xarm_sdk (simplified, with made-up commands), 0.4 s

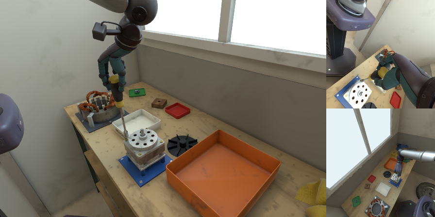R 418 -159 1142, 0 0 -100, -31 95 0, 27, tips 15 25 124, 24 66 126, 7 67 125, -10 41 61, -22 41 55. Base. Camera 221 -652 1360, 51 69 -51, 78 -62 -5
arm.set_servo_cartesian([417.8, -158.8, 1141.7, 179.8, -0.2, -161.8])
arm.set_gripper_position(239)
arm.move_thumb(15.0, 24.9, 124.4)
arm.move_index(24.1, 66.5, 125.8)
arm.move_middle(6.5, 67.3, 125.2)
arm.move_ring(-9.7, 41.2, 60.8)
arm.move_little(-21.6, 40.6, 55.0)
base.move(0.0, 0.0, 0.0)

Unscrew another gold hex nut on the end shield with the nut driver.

arm.set_servo_cartesian([416.4, -171.5, 1161.9, 180.3, 0.1, -216.9])
arm.set_gripper_position(99)
arm.move_thumb(16.9, 43.5, 119.5)
arm.move_index(22.2, 56.7, 122.9)
arm.move_middle(5.5, 59.6, 122.3)
arm.move_ring(-9.7, 42.4, 57.1)
arm.move_little(-21.7, 41.7, 52.3)
